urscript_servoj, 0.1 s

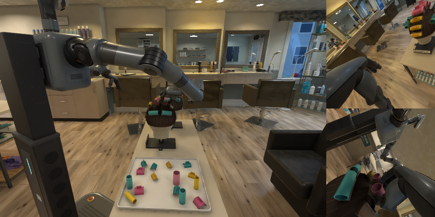R joints 23 83 -55 69 -16 92 22, 450 -382 315, 29 60 -74, -45 77 45, 24, tips 15 27 123, 25 67 124, 6 66 124, -14 43 56. L joints 24 47 -42 131 20 -89 62, 505 129 332, 0 0 -100, -100 0 0, 96, tips 17 13 122, 29 -106 123, 6 -107 125, -18 -107 121. Torso joints 775. Base. Camera -381 -857 568, 82 49 -30, 51 -86 -1
servoj([0.3929, 1.4512, -0.9673, 1.2044, -0.2776, 1.6000, 0.3898]) # right
rq_move(192) # right
set_thumb([0.015, 0.027, 0.123]) # right
set_index([0.025, 0.067, 0.124]) # right
set_middle([0.006, 0.066, 0.124]) # right
set_ring([-0.014, 0.043, 0.056]) # right
servoj([0.4173, 0.8284, -0.7327, 2.2916, 0.3503, -1.5536, 1.0867]) # left
rq_move(0) # left
set_thumb([0.017, 0.013, 0.122]) # left
set_index([0.029, -0.106, 0.123]) # left
set_middle([0.006, -0.107, 0.125]) # left
set_ring([-0.018, -0.107, 0.121]) # left
set_torso([0.775])
set_base([0.000, 0.000, 0.0000])

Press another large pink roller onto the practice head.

servoj([0.3909, 1.4560, -0.9656, 1.2154, -0.2824, 1.5945, 0.3934]) # right
rq_move(231) # right
set_thumb([0.023, 0.067, 0.104]) # right
set_index([0.023, 0.044, 0.116]) # right
set_middle([0.006, 0.045, 0.114]) # right
servoj([0.4201, 0.8276, -0.7315, 2.2926, 0.3530, -1.5574, 1.0864]) # left
set_torso([0.774])
set_base([0.000, 0.000, -0.0005])
